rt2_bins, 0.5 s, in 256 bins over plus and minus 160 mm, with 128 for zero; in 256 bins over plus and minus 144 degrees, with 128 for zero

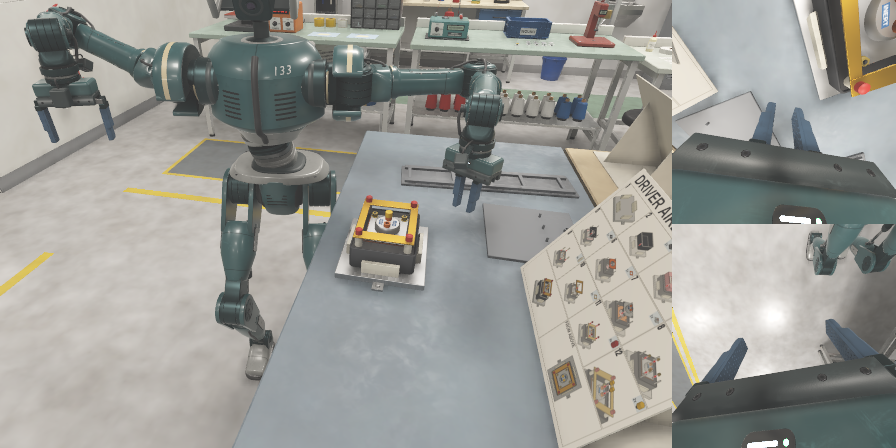R 250 -379 235, 0 0 -100, -18 98 0, 110. L 314 477 124, 1 -1 -100, -70 -71 0, 24. Base. Camera 1126 229 604, -83 -3 -56, -5 100 1

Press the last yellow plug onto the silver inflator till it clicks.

0 128 128 128 128 128 128 0 120 234 109 128 128 121 199 128 128 128
